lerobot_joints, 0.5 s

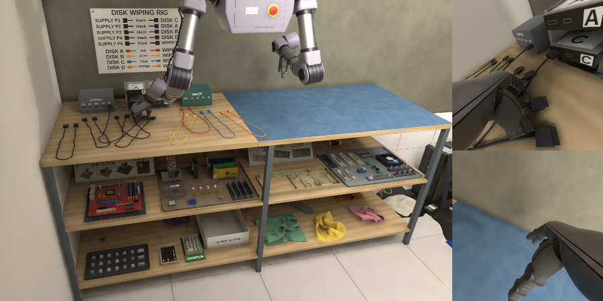R joints -27 6 134 -9 -72 24, 321 -321 187, 0 0 -100, 94 -34 0, 96, tips 15 -12 123, 26 105 124, 5 106 125, -16 106 122, -40 102 103. L joints -27 16 89 -27 -51 103, 272 461 -3, 17 -6 -98, -26 -96 1, 4, tips 16 -33 108, 22 -60 109, 5 -43 74, -11 -40 66, -27 -37 59. Torso joints 664. Base. Camera -1450 554 736, 84 -27 -47, -29 -96 3
{"right_j1.pos": -26.8, "right_j2.pos": 6.0, "right_j3.pos": 133.7, "right_j4.pos": -9.3, "right_j5.pos": -72.5, "right_j6.pos": 24.3, "right_grip.pos": 100, "right_thumb_x.pos": 15.0, "right_thumb_y.pos": -12.0, "right_thumb_z.pos": 123.1, "right_index_x.pos": 25.9, "right_index_y.pos": 105.4, "right_index_z.pos": 124.4, "right_middle_x.pos": 5.0, "right_middle_y.pos": 106.3, "right_middle_z.pos": 125.3, "right_ring_x.pos": -16.1, "right_ring_y.pos": 106.2, "right_ring_z.pos": 121.7, "right_little_x.pos": -39.7, "right_little_y.pos": 102.0, "right_little_z.pos": 103.2, "left_j1.pos": -27.1, "left_j2.pos": 16.4, "left_j3.pos": 89.4, "left_j4.pos": -26.6, "left_j5.pos": -50.9, "left_j6.pos": 102.8, "left_grip.pos": 4, "left_thumb_x.pos": 15.6, "left_thumb_y.pos": -32.5, "left_thumb_z.pos": 107.8, "left_index_x.pos": 22.0, "left_index_y.pos": -59.9, "left_index_z.pos": 109.3, "left_middle_x.pos": 5.0, "left_middle_y.pos": -43.4, "left_middle_z.pos": 74.3, "left_ring_x.pos": -11.3, "left_ring_y.pos": -40.1, "left_ring_z.pos": 65.8, "left_little_x.pos": -27.0, "left_little_y.pos": -37.5, "left_little_z.pos": 59.3, "t1.pos": 663.7, "forward.pos": 0.0, "left.pos": 0.0, "turn_left.pos": 0.0}

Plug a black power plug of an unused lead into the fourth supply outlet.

{"right_j1.pos": -26.9, "right_j2.pos": 6.2, "right_j3.pos": 133.7, "right_j4.pos": -9.3, "right_j5.pos": -72.5, "right_j6.pos": 24.4, "right_grip.pos": 100, "right_thumb_x.pos": 15.0, "right_thumb_y.pos": -12.0, "right_thumb_z.pos": 123.1, "right_index_x.pos": 25.9, "right_index_y.pos": 105.4, "right_index_z.pos": 124.4, "right_middle_x.pos": 5.0, "right_middle_y.pos": 106.3, "right_middle_z.pos": 125.3, "right_ring_x.pos": -16.1, "right_ring_y.pos": 106.2, "right_ring_z.pos": 121.8, "right_little_x.pos": -39.7, "right_little_y.pos": 102.0, "right_little_z.pos": 103.2, "left_j1.pos": -27.0, "left_j2.pos": 16.4, "left_j3.pos": 89.2, "left_j4.pos": -26.7, "left_j5.pos": -50.8, "left_j6.pos": 102.8, "left_grip.pos": 0, "left_thumb_x.pos": 15.7, "left_thumb_y.pos": -38.0, "left_thumb_z.pos": 108.7, "left_index_x.pos": 21.7, "left_index_y.pos": -51.2, "left_index_z.pos": 110.2, "left_middle_x.pos": 5.0, "left_middle_y.pos": -43.7, "left_middle_z.pos": 74.0, "left_ring_x.pos": -11.7, "left_ring_y.pos": -39.6, "left_ring_z.pos": 65.2, "left_little_x.pos": -26.6, "left_little_y.pos": -37.5, "left_little_z.pos": 59.4, "t1.pos": 663.5, "forward.pos": -0.1, "left.pos": 0.0, "turn_left.pos": 0.0}
